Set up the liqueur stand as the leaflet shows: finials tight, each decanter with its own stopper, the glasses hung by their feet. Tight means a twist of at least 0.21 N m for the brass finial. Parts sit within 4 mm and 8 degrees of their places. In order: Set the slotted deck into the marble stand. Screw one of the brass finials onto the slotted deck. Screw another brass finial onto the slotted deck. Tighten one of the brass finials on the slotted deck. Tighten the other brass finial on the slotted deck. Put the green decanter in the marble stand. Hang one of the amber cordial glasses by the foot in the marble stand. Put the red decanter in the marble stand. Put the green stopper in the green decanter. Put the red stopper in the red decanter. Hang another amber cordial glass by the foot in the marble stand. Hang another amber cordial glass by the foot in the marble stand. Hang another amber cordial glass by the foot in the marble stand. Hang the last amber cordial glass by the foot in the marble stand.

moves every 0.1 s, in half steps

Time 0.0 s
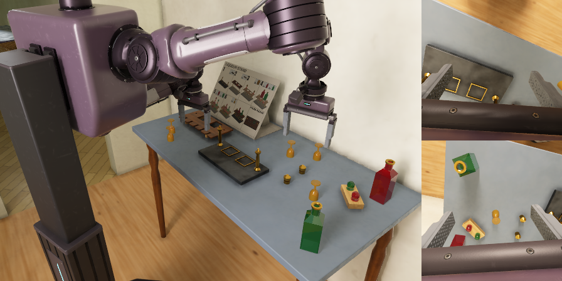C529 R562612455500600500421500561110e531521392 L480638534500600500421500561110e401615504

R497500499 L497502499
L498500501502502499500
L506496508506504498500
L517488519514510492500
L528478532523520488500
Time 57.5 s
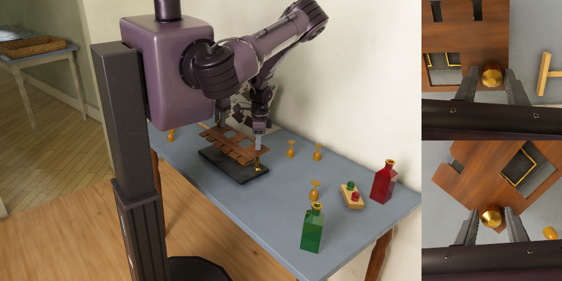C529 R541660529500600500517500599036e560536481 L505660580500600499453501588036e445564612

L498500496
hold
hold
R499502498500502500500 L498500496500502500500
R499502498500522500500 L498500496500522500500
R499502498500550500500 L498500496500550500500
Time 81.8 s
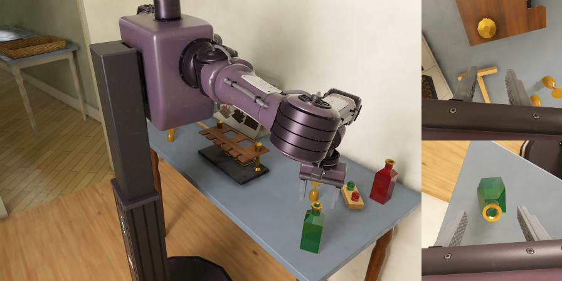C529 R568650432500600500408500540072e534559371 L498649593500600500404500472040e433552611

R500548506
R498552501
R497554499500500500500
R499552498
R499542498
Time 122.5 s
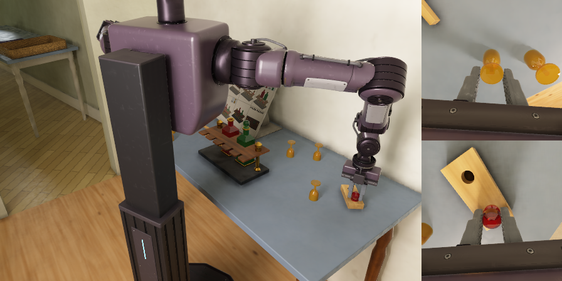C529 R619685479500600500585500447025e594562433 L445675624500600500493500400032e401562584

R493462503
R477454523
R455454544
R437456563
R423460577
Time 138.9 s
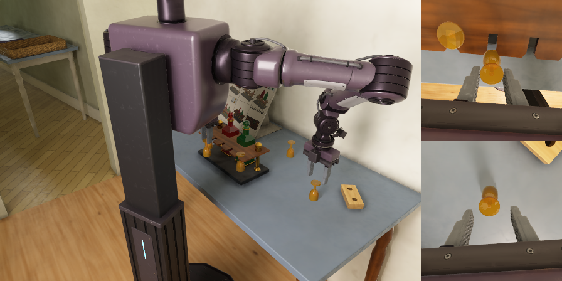C529 R587669487500600500557500418052e592559426 L490662548500600500557500418033e435566588

hold
hold
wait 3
R496500502
hold
R497500499
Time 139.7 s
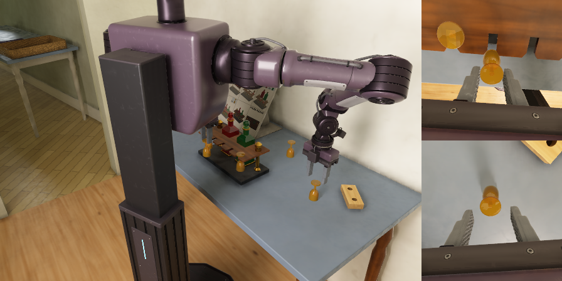C529 R586670487500600500557500418052e592559426 L490662548500600500557500418033e435566588

hold
hold
R499512503502500499500 L511502511
R502524504 L525504524
R502526504 L533504528
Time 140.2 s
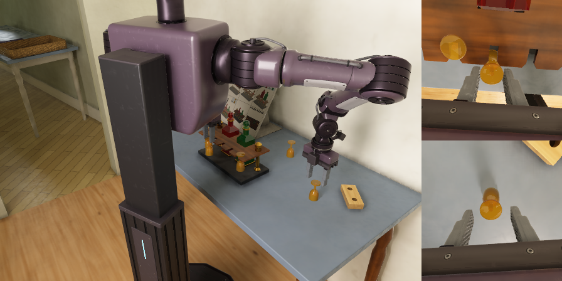C529 R587673488500600500557500418052e593560427 L494663551500600500557500418033e436566587

R501520502500500500460 L533502523502500499500
R497512499500500500460 L527504519
R497506499500500500460 L519508514502500499510
L509506505500500500509
R498500501 L500504500
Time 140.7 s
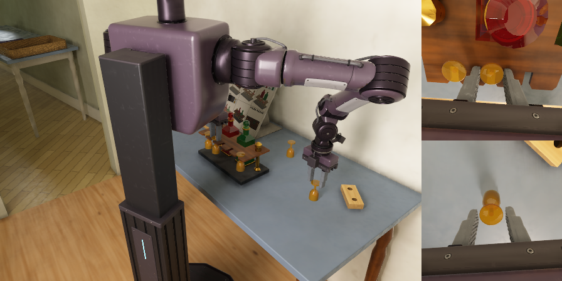C529 R587675488500600500557500418033e593560429 L500664555500600500557500418033e441566587

R498500501502500499461
hold
hold
hold
hold
R487484499 L494482507
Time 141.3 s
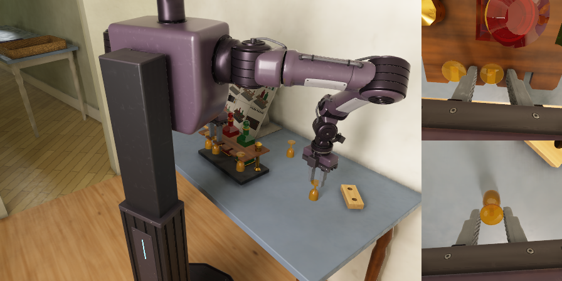C529 R586675488500600501557500418032e593560429 L500663555500600500557500418042e440566587

R468468502 L488462518
R437470509 L475454545
R407480515 L460454571e435458510
R387486519 L450456590
R378490520 L448460595e430448498
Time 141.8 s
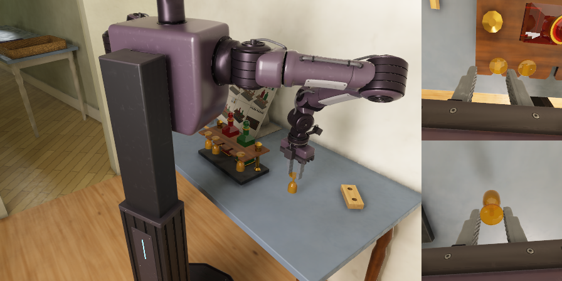C529 R564668492501600501557500418032e594561433 L490651573500600500557500418042e426557589

R376492519 L451464587e439452495
R379492515 L459470573
R379492517 L470478553
R379492522 L481486534
R384492533 L490494517
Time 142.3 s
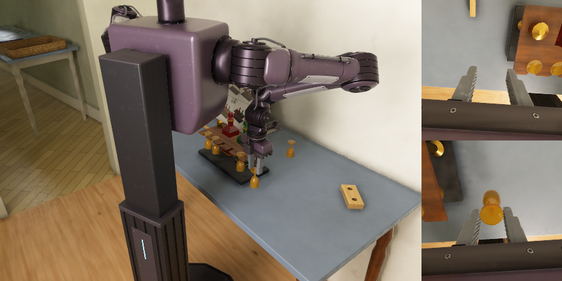C529 R531665497500600501557501418032e595568466 L482644588500600500557500418042e414550587

R388492548e441526667
R403492570e425494659
R422492588e419466635
R441494589e432466593
R457496580
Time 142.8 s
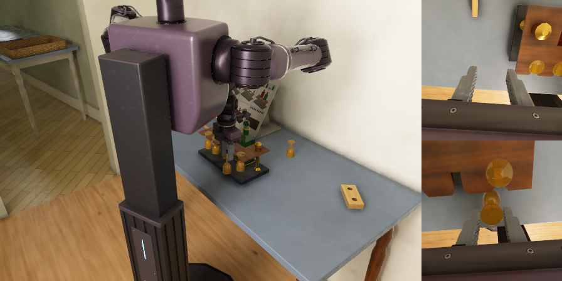C529 R509663519501600500557500418032e576566505 L482644589500600500557500418042e413549587

R473496561
R483498537
R492500518
hold
hold
hold
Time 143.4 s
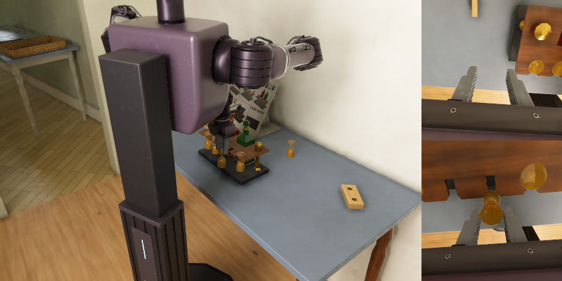C529 R505663526500600501557501418032e571566510 L482644589500600500557500418042e413549587

hold
hold
R503502497 L501502497
hold
R501502497 L501500497
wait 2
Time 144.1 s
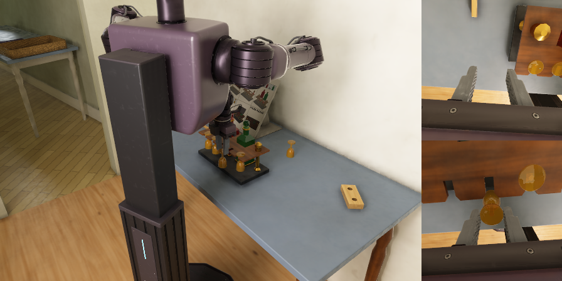C529 R506663526500600501557501418032e571566509 L482644589500600500557500418042e413549587

R514502507
R528502516
R534502520
R533502521
R527504517
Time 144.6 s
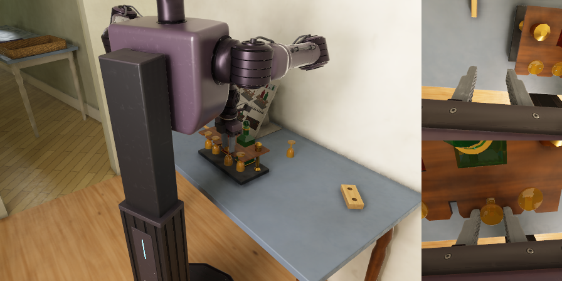C529 R512663530500600501557500418032e575565506 L482644589500600500557500418042e413549587

R520506511500500500510
R510506504
hold
hold
hold
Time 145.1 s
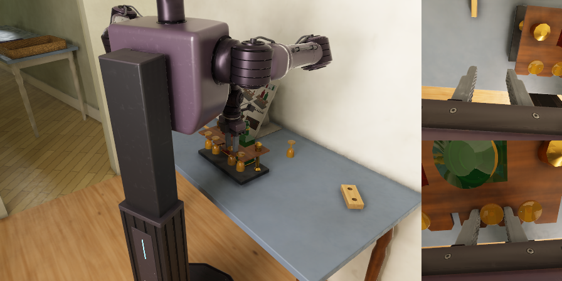C529 R515664532500600500557500418041e576564505 L482644589500600500557500418042e413549587

hold
hold
hold
R501480497
R508458494
R532444483
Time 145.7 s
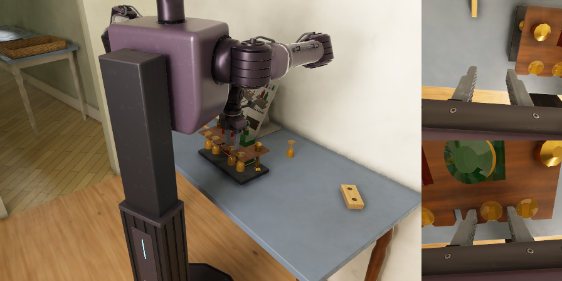C529 R516660532500600501557501418042e577562504 L482644589500600500557500418042e413549587

R558442472e543442448 Le500500500
R583452466e554440421
R599470468500500500504e556462404
R607492493
R607508523500500500505
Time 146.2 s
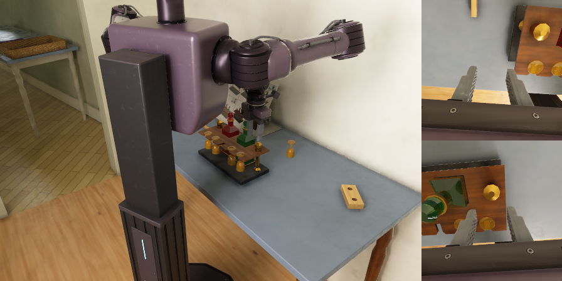C529 R539648527500600501557501418042e591551483 L482644588500600500557500418042e413549587

R599524550
R588532568499500498506
R582536572e489508531
R581536575e483508542
R579536576500500500500
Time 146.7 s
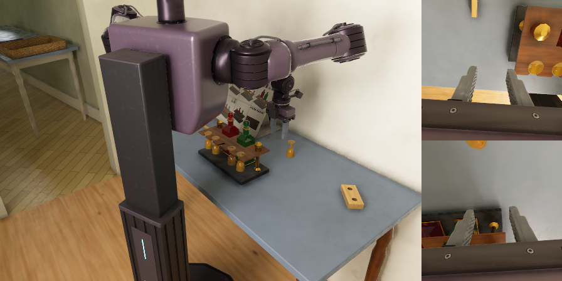C529 R564656545500600500557500418049e590553485 L482644589500600500557500418042e414549587

R577540572500500500503
R568542565
R554542551
R530538531
R511532511
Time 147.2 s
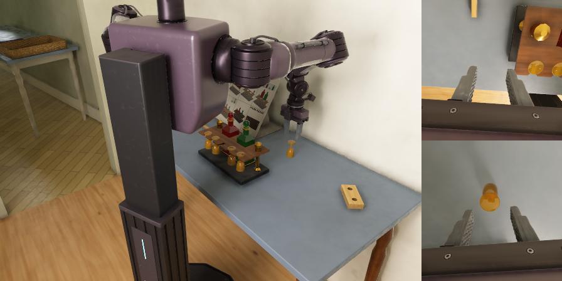C529 R581667560500600500557500418052e583560496 L482644589500600500557500418042e414549587

R501518502
hold
R497502499
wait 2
R499500498
hold
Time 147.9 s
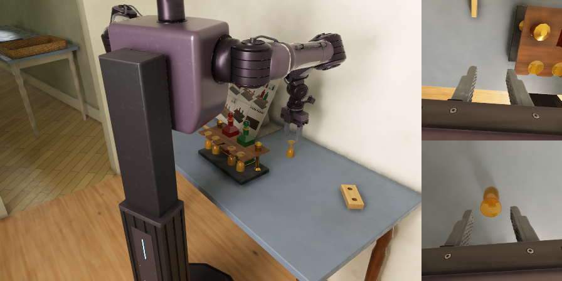C529 R581670561500600500557500418052e583562497 L482644589500600500557500418042e414549587

R497498499
hold
R499500498
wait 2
R500514500
R500526500
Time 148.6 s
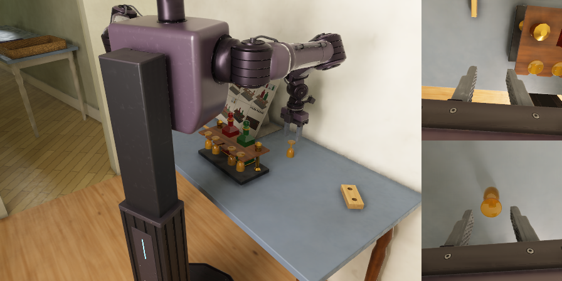C529 R581670561500600500557500418052e583562497 L482644589500600500557500418042e414549587

R500528500
R502522499
hold
hold
R497502499500500500460
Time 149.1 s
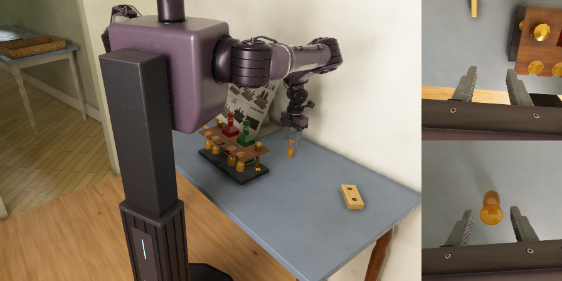C529 R582675561500600500557500418052e581565499 L482644589500600500557500418042e414549587

R499502498500500500460
R499502498500500500460
hold
R499502498500500500460
R499502498500500500490
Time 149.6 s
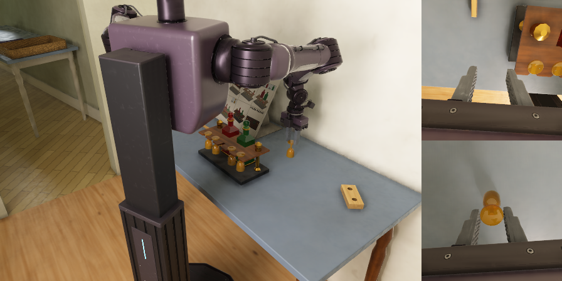C529 R582675561500600500557500418032e581565499 L482644589500600500557500418042e414549587

R498502496500500500490
R498502496500500500490
R499502498
hold
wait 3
R499476498
